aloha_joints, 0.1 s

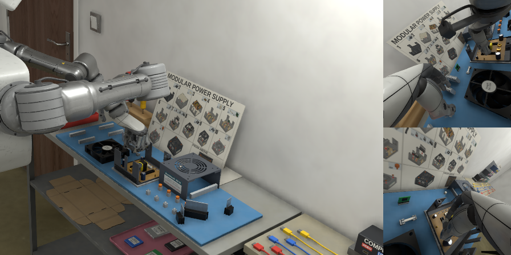R joints 91 11 -95 70 -110 95 -45, 597 55 71, -1 0 -100, 56 -83 0, 0, tips 18 40 122, 19 62 123, 7 49 68, -11 47 61. L joints 51 70 -64 115 62 -44 24, 635 259 109, 0 0 -100, -78 63 0, 44, tips 14 -21 134, 25 -81 135, 7 -81 136, -11 -43 71. Torso joints 782. Base. Camera -435 -1270 922, 64 65 -41, 74 -67 9
[0.894, 1.214, -1.121, 2.004, 1.077, -0.774, 0.422, 0.42, 0.014, -0.021, 0.134, 0.025, -0.081, 0.135, 0.007, -0.081, 0.136, -0.011, -0.043, 0.071, 1.583, 0.188, -1.657, 1.219, -1.923, 1.655, -0.782, 0.00, 0.018, 0.040, 0.122, 0.019, 0.062, 0.123, 0.007, 0.049, 0.068, -0.011, 0.047, 0.061, 0.782, 0.000, 0.000, 0.000]

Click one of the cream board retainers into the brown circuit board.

[0.894, 1.215, -1.121, 2.004, 1.077, -0.773, 0.422, 0.42, 0.014, -0.020, 0.134, 0.025, -0.082, 0.135, 0.007, -0.081, 0.136, -0.011, -0.043, 0.071, 1.562, 0.174, -1.670, 1.204, -1.940, 1.634, -0.775, 0.00, 0.017, 0.046, 0.119, 0.020, 0.055, 0.120, 0.007, 0.049, 0.068, -0.011, 0.046, 0.061, 0.782, 0.000, 0.000, 0.000]
